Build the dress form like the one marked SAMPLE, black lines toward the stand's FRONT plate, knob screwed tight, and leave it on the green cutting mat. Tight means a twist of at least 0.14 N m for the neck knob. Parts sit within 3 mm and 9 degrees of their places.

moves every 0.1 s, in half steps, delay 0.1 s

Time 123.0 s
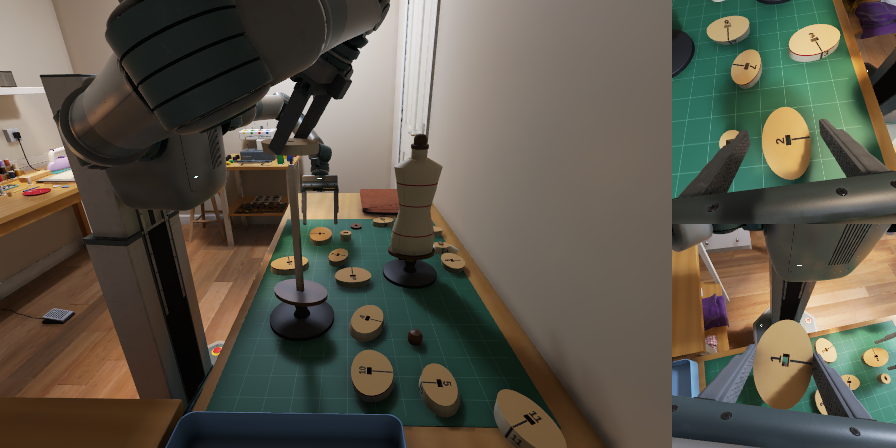C523 R475523412449583522540501592077e468489327 L485611522499583444400500501100e442517623

hold
hold
R497502497501498498500 L499516498
R497506497 L499536498
R499512498 L497554497
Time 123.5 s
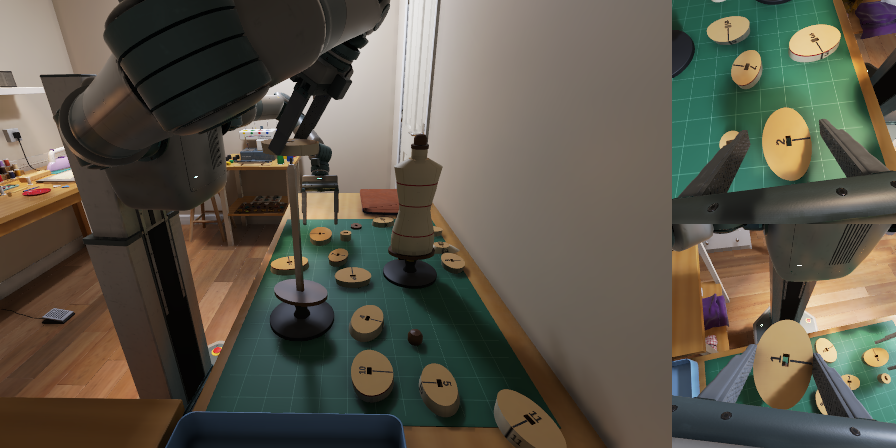C523 R475523412449583522539500592077e468490327 L485612521499583444400500501100e444518622

R499520498502498501500 L497560497e529522488
R499526498 L499552498
R497528497 L498540499501500498493
R496528499 L498524499
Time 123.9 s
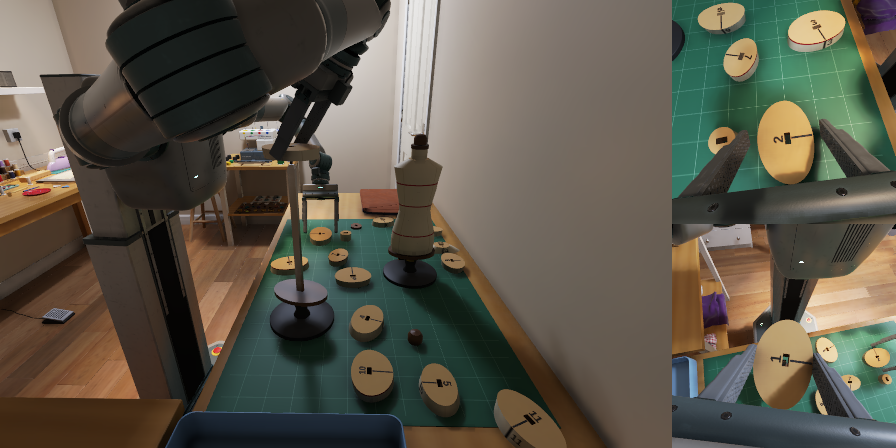C523 R475526412449583522538500592077e469491326 L485620521499583444400500501100e447520621

R496530499
R496536499
R499546498e501524496 L498500499500500500460
R499570498e500532494 L498498499500500500460
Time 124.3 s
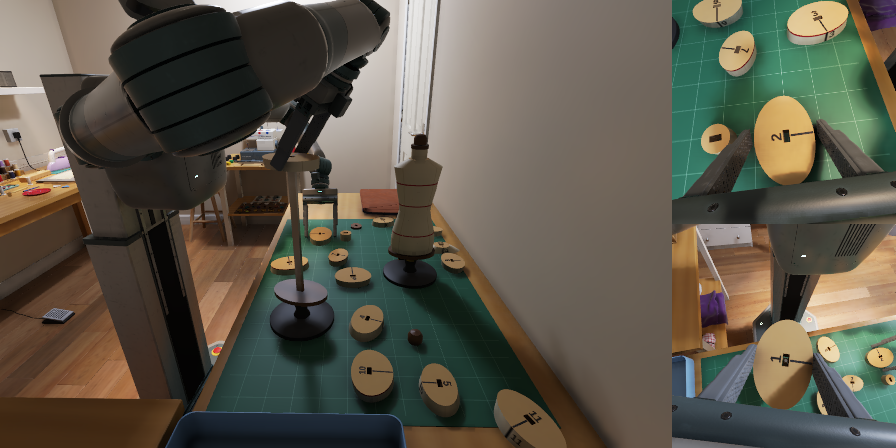C523 R475531412448583522538500592077e469494325 L485623521500583444400501501093e448521620

R499594498 L498498499500500500490
R497618497 L499498498502500501490
R497636497 L499498498500500500490
R497646497e498582491
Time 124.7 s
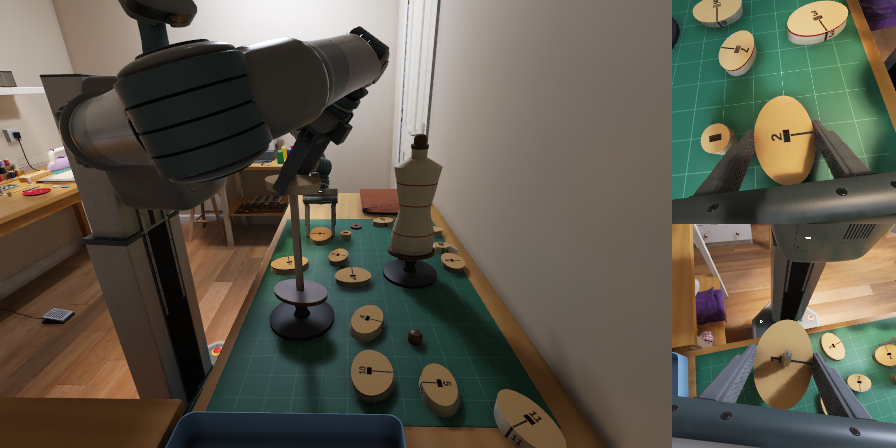C523 R475544412448583522538500592077e469501324 L485624521500583444400500501079e448522620

R499650498e497578495 L499498498500500500500
R499650498499500498500 L498498499
R499652498
R499650498
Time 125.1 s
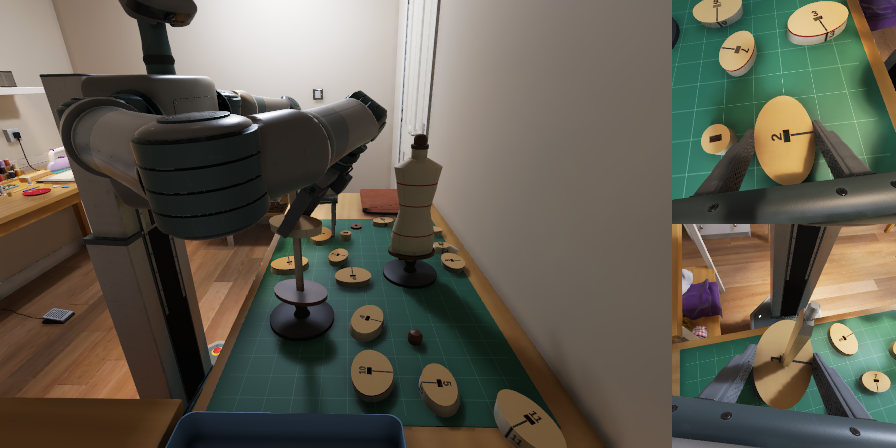C523 R475567412448583522538500592077e468514323 L485623521500583444400500501079e449521620

R499646498e496578505
R499632498e498568508
R499614498
R499586498
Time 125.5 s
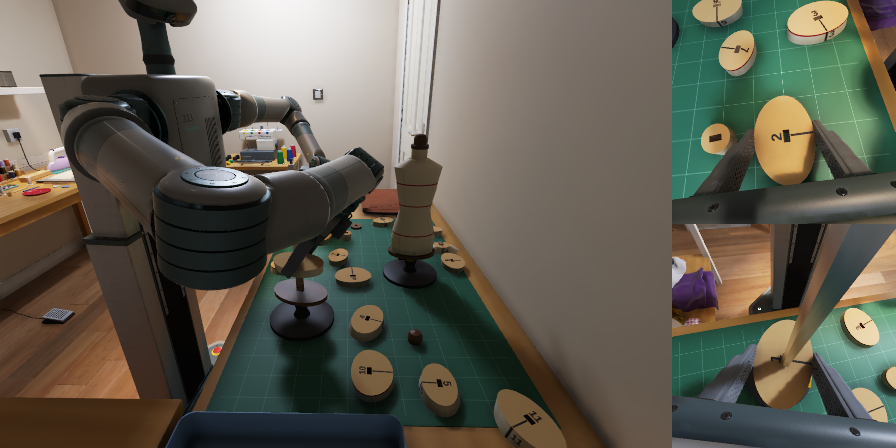C523 R475593412449583522538500592077e468529324 L485623521499583444400500501079e448522620

R497560497
R497534497
hold
hold
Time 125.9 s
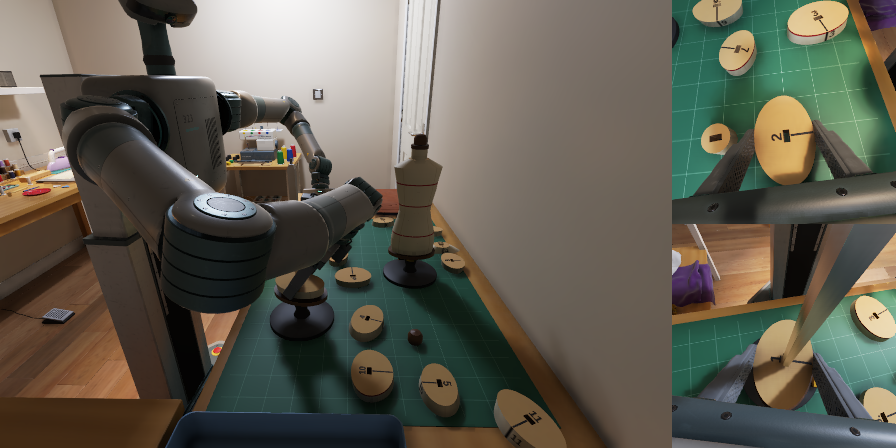C523 R475603412449583522538500592077e467533325 L485623521499583444400500501079e448522620

hold
R497500497500500500526 L499482498
L499464498
R499500498 L499432489500508500500
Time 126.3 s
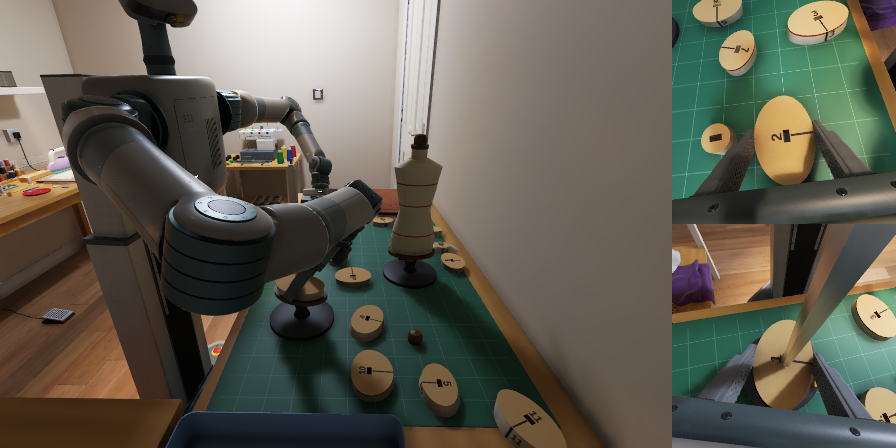C523 R475603412449583522538500592102e467533324 L485623521500583444400500501079e448521621

R501496498 L498408477500518500500
R512486493 L501392452500530500500
R525472484 L502388428500536500500
R545454467499506498500 L503390409500542500500e603472453
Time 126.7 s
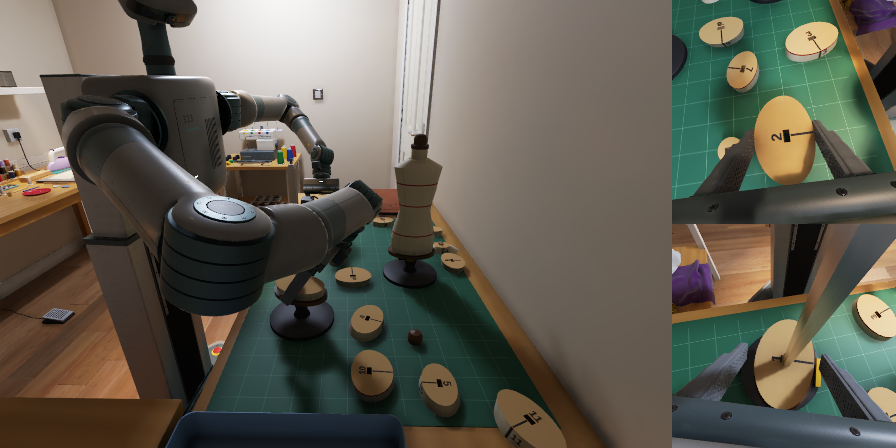C523 R475603412449583522538500592103e467533324 L485611518496583444400500508079e447519621

R556442450497516495500 L500392400500544500500
R560440422495528490500 L499392398500548500500
R556446400493536488500 L494394398498548501500
R549456387492542485500e424454438 L491394402498550501500
